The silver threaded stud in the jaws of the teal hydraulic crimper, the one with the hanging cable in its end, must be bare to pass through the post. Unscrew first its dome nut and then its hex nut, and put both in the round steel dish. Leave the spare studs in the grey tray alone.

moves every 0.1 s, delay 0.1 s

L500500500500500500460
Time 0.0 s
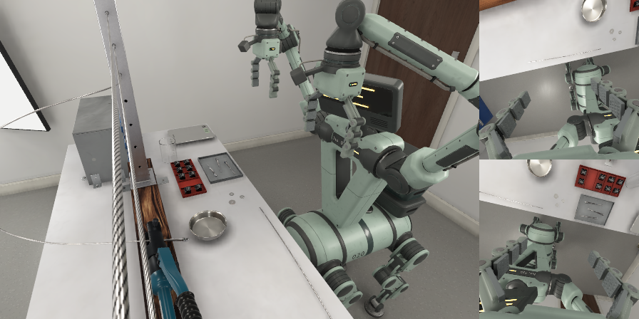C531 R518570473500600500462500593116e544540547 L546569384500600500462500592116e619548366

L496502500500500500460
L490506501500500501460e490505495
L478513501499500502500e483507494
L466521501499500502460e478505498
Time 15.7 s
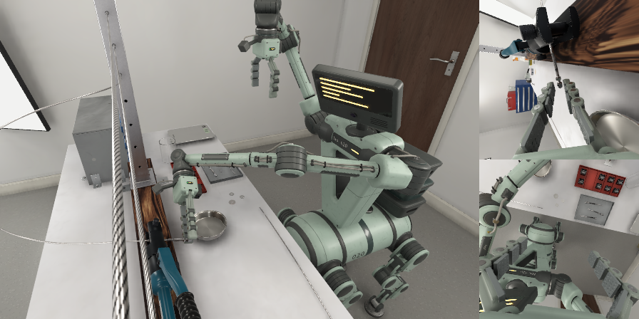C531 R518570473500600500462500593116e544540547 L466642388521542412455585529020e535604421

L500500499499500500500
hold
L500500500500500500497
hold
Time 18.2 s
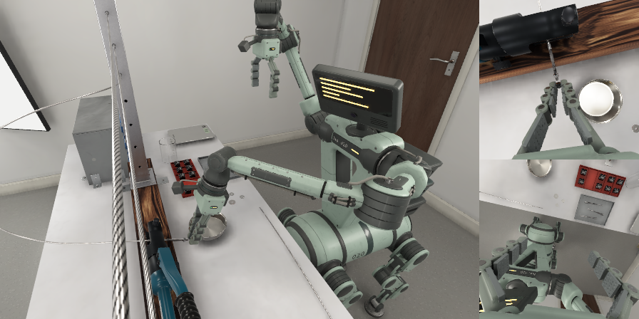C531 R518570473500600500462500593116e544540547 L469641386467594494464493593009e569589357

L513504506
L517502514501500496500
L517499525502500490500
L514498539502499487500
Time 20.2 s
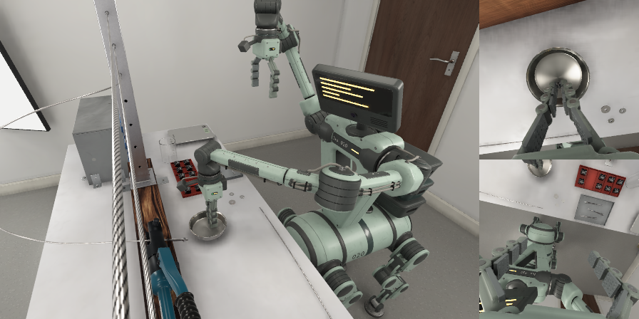C531 R518570473500600500462500593116e544540547 L478655415500600500462500593009e553593373

hold
hold
L500500500500500500511
hold
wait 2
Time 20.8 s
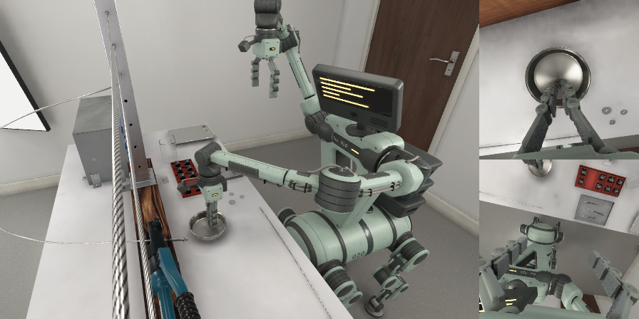C531 R518570473500600500462500593116e544540547 L478656415500600500462500592010e553593373

hold
hold
L500498500
L500490499
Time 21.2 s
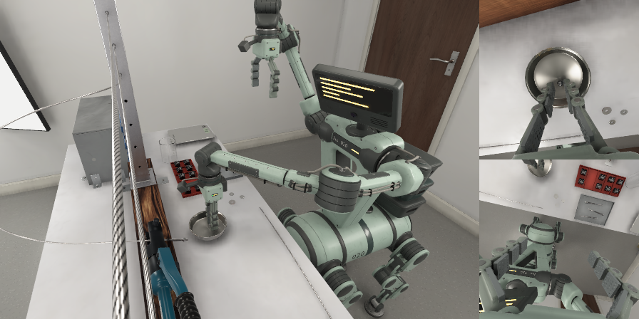C531 R518570473500600500462500593116e544540547 L478656415500600500462500592020e553593373

L499479497
L497468492499500502500
L495462486498500505500
L493461478497500507500
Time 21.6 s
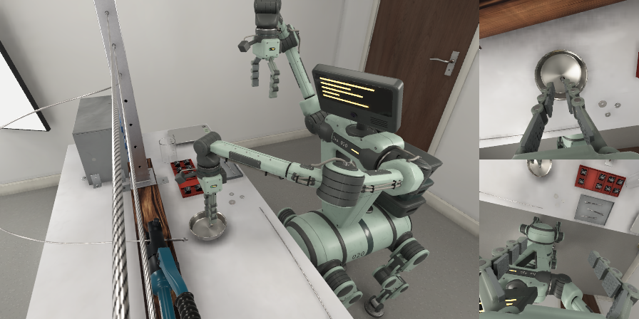C531 R518570473500600500462500593116e544540547 L477645413497600499462500593020e554589374

L491465471497500508500
L489472465497500508500e513487491
L487478462496500509500e514490490
L486486462496500510500e514495487
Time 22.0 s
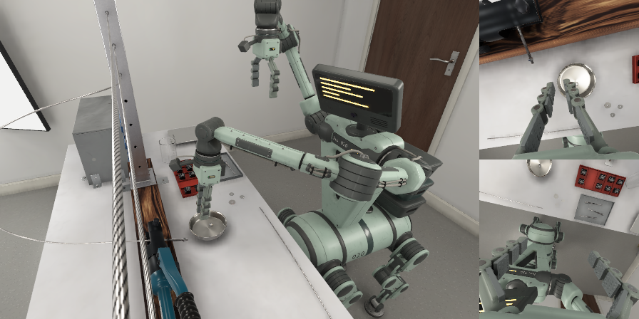C531 R518570473500600500462500593116e544540547 L473631399485599494462500592020e559583370

L486493463496500510500
L489500473496500509500
L493505486496500508500
L496505495
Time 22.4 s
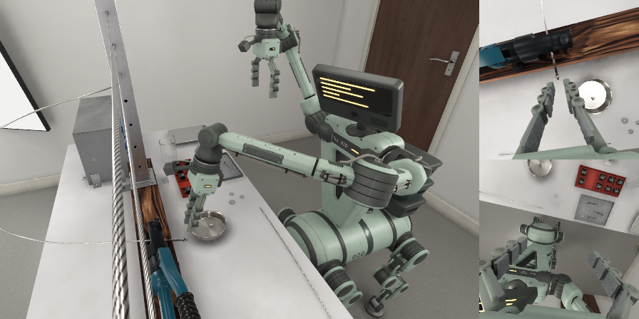C531 R518570473500600500462500593116e544540547 L468628385472595488462500593020e564582365

hold
hold
hold
L501506501
L501513500
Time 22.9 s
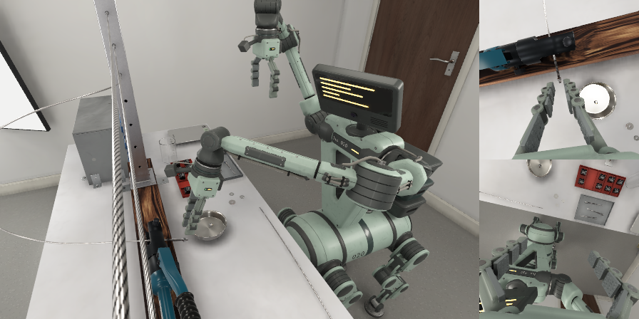C531 R518570473500600500462500593116e544540547 L467629385469594487462500592020e565582363

L499519499
L497519499
L497514499
L497509499
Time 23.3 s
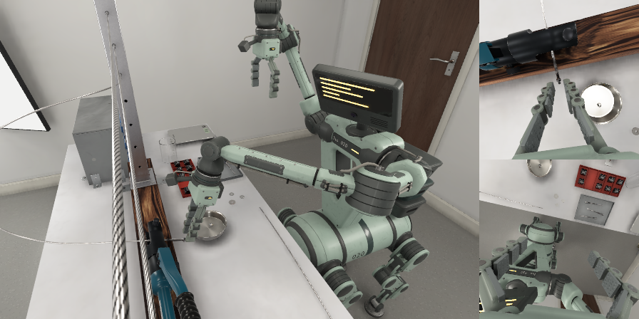C531 R518570473500600500462500593116e544540547 L467636385469594487462500592020e565585362

L498505500
hold
hold
hold
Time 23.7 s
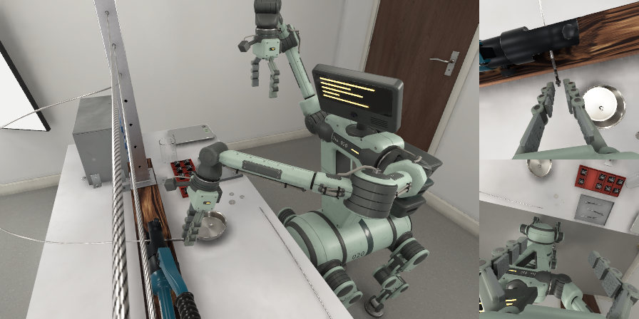C531 R518570473500600500462500593116e544540547 L466639384469594487462500592020e564587362

L496509501
L492520503
L491525501
L493522498
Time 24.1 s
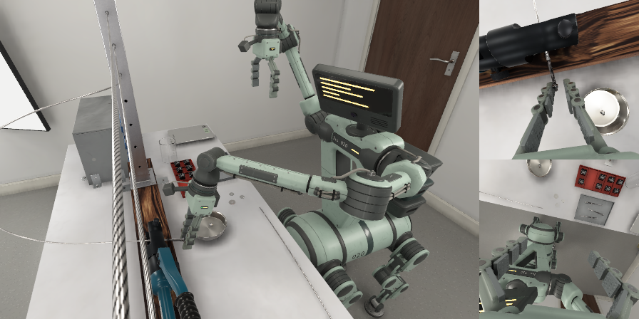C531 R518570473500600500462500593116e544540547 L464645385470594487462501592020e563589363

L498513492
L503503489
L507490493
L508480500
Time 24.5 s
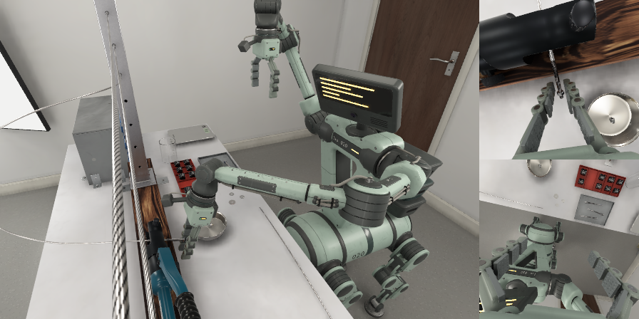C531 R518570473500600500462500593116e544540547 L464649382469594487462500592020e562592362

L508476503
L508478503
L503486507
L497497510
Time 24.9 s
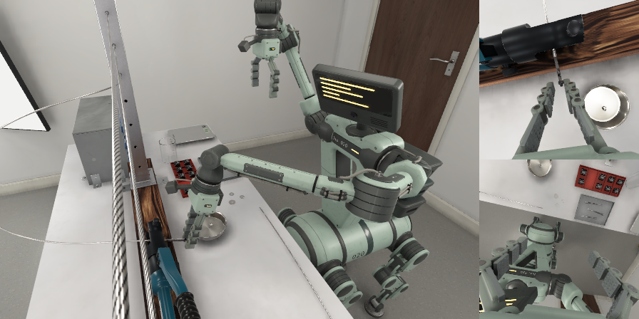C531 R518570473500600500462500593116e544540547 L467639383469594487462500593020e565588361

L493510507
L492520501
L493525498e496508501
L494523497
